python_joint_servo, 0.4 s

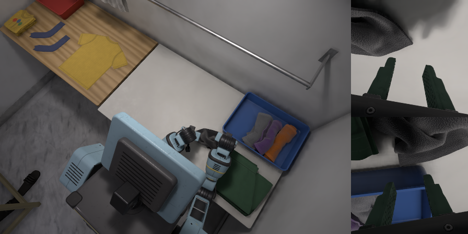R joints 56 -5 -10 93 1 -106 4, 591 -146 117, 36 6 -93, -14 99 1, 40. L joints 48 -14 -29 97 -16 -110 40, 513 38 92, 36 11 -93, -27 96 1, 40. Torso joints 447. Base. Camera 218 -130 1267, 25 25 -94, 61 -79 -5
right.servo_j([0.975, -0.092, -0.182, 1.628, 0.012, -1.852, 0.076])
right.gripper.move(0.040)
left.servo_j([0.834, -0.241, -0.505, 1.691, -0.278, -1.927, 0.695])
left.gripper.move(0.040)
torso.move(0.447)
base.move(0.000, 0.000, 0.000)

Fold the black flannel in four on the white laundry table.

right.servo_j([0.982, -0.112, -0.186, 1.500, -0.024, -1.760, 0.128])
right.gripper.move(0.037)
left.servo_j([0.873, -0.215, -0.544, 1.567, -0.187, -1.842, 0.731])
left.gripper.move(0.036)
base.move(0.000, 0.000, -0.001)
